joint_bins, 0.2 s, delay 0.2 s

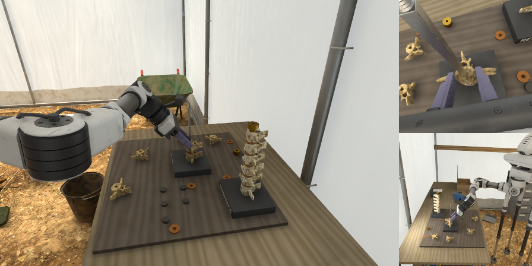R joints 72 88 -95 114 -134 79 84, 790 -197 105, 53 -37 -76, -58 -82 -1, 34. Torso joints 678. Base. Camera 293 -732 502, 64 62 -45, 70 -72 0

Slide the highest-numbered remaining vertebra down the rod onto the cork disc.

128 128 128 128 129 129 127 103 128 128 128 128
